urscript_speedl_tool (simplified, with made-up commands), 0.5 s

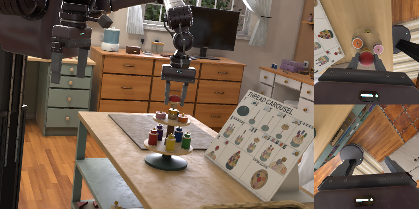R -192 203 1107, -1 100 0, -33 0 -94, 110. L 100 320 1507, 0 100 0, -100 0 -5, 42. Base. Camera 542, 3 22 98, 99 -13 0

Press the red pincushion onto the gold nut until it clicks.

right: speedl(in_tool([-0.001, 0.000, 0.000, 0.00, 0.00, 0.00]), a=5)
right: rq_move(0)
left: speedl(in_tool([0.000, 0.000, 0.023, 0.00, 0.00, 0.00]), a=5)
left: rq_move(179)
set_base([0.000, 0.000, 0.000])
